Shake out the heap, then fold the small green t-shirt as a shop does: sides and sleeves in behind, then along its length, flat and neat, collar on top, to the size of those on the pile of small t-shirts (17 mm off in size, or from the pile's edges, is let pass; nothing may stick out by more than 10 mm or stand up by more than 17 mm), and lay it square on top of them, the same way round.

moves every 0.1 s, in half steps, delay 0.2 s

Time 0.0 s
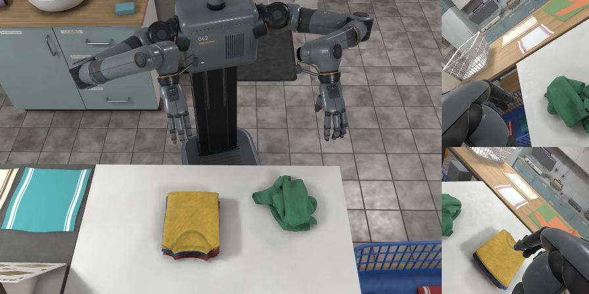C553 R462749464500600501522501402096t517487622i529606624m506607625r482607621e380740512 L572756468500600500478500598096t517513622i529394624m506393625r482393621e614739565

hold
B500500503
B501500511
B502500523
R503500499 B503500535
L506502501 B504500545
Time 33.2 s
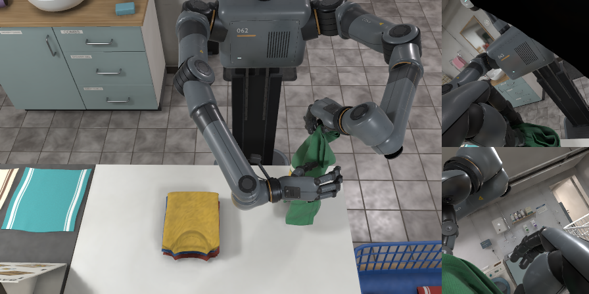C553 R562730407572524565569463438052t517512624i527580625m506581624r484581621e475699461 L558714429490598518548521415000t516463624i524447626m506447625r487452621e612683472

R509504514
hold
hold
R500500500
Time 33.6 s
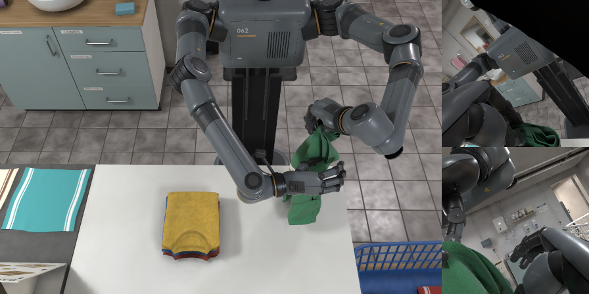C553 R565731411572524565569463438052t517512624i527580625m506581624r484581621e473697461 L558714429490598518548521415000t516463624i524447626m506447625r487452621e612683472

hold
hold
hold
hold
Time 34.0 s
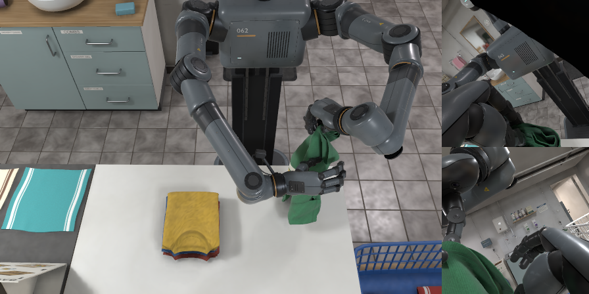C553 R565731411572524565569463438052t517512624i527580625m506581624r484581621e473697461 L558714429490598518548521415000t516463624i524447626m506447625r487452621e612683472

hold
hold
hold
hold
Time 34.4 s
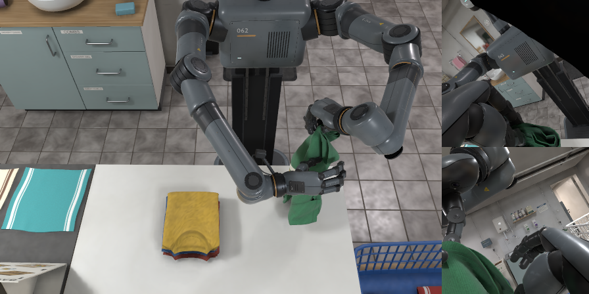C553 R565731411572524565569463438052t517512624i527580625m506581624r484581621e473697461 L558714429490598518548521415000t516463624i524447626m506447625r487452621e612683472

hold
hold
hold
hold
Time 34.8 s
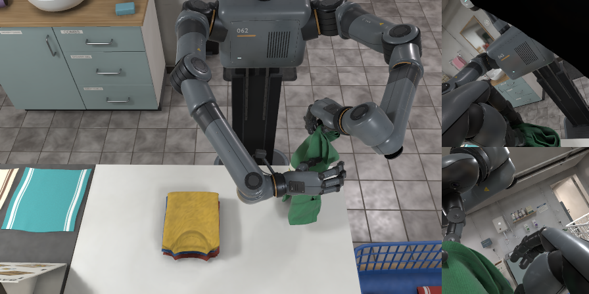C553 R565731411572524565569463438052t517512624i527580625m506581624r484581621e473697461 L558714429490598518548521415000t516463624i524447626m506447625r487452621e612683472

hold
hold
Rt500502500i500498500m500499500r500498500
R499500502t500505500i500495500m500495500r500495500
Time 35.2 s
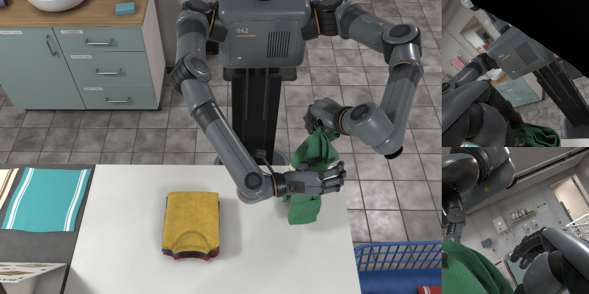C553 R565731411572524565569463438052t517512624i527580625m506581624r484581621e473697461 L558714429490598518548521415000t516463624i524447626m506447625r487452621e612683472

hold
Rt500505500i500495500m500495500r500495500
Rt500504500i500495500m500495500r500495500
Rt500504500i500495500m500495500r500495500
Rt500504500i500495500m500495500r500495500
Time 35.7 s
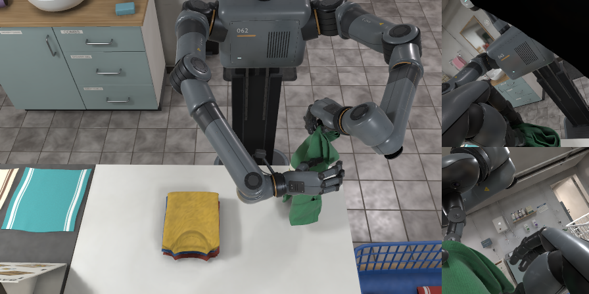C553 R565731411572524565569463438041t517518624i526575625m506575624r485576621e473697461 L558714429490598518548521415000t516463624i524447626m506447625r487452621e612683472

Rt500504500i500495500m500495500r500495500
Rt500504500i500495500m500495500r500495500
Rt500505500i500495500m500495500r500495500
Rt500505500i500495500m500495500r500495500
